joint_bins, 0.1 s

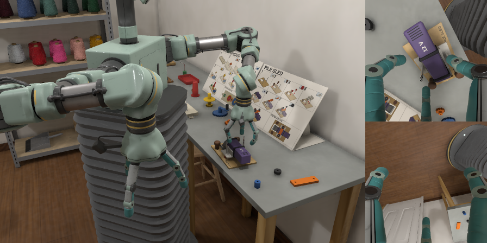R joints 7 101 6 115 -115 119 75, 327 -484 290, 0 0 -100, 0 100 0, 142, tips 0 -82 147, 71 41 147, -71 41 147. L joints 97 33 -115 119 -118 82 -80, 414 142 102, -1 1 -100, -78 -63 0, 83, tips 0 50 147, 43 -25 147, -43 -25 146. Torso joints 411. Base. Camera 623 -986 732, -34 83 -44, 93 37 -3

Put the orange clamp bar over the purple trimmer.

127 128 128 128 128 128 128 255 128 128 128 128 128 128 128 128 128 127 126 131 118 131 131 138 132 128 123 128 124 130 128 132 130 128 128 128 128 128
